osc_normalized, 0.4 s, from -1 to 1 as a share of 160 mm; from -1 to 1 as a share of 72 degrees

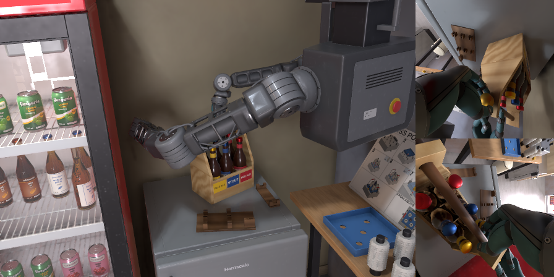R 519 207 268, 40 51 -76, -87 -7 -50, 12, tips 15 30 125, 24 57 125, 7 58 125, -10 43 56. L 519 282 268, 10 -100 0, 60 6 80, 26, tips 15 -27 124, 24 -67 125, 6 -68 125, -10 -40 66. Base. Camera -693 882 843, 81 -44 -39, -50 -86 -6

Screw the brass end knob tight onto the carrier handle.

[0.000, 0.000, 0.000, 0.000, 0.000, 0.000, 1.00, -0.001, 0.014, -0.010, -0.003, -0.011, -0.006, -0.001, -0.007, -0.006, 0.000, 0.000, 0.000, -0.003, 0.001, 0.002, 0.067, -0.641, -0.001, 0.81, 0.004, -0.055, -0.014, -0.006, 0.023, -0.007, -0.005, 0.018, -0.007, 0.000, 0.000, -0.031, 0.000, 0.000, 0.000]
